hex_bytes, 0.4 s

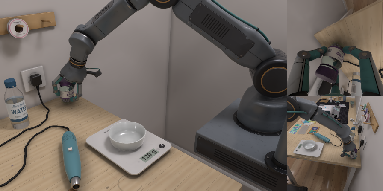R -293 454 880, -39 90 20, -18 14 -97, 48, tips 0 -31 147, 27 16 147, -28 18 147. Camera 500, 0 47 88, 100 -1 0

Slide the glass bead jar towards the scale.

9C4928770800800800C3E800800800800800800800800800
